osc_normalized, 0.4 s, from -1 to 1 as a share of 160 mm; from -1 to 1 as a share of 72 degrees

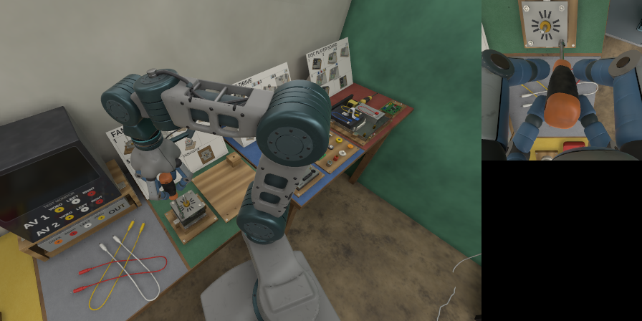R 395 194 1089, 0 0 -100, -89 46 0, 42, tips 0 -31 157, 30 0 157, 0 30 157, -31 0 157. Base. Camera 13 134 1563, 62 -24 -75, -37 -93 0

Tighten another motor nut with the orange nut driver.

[0.001, 0.002, -0.001, 0.001, 0.000, 0.509, 0.59, 0.000, 0.023, -0.003, -0.026, 0.000, 0.003, 0.000, -0.032, 0.003, 0.026, 0.000, 0.000, 0.000, 0.000, 0.000]
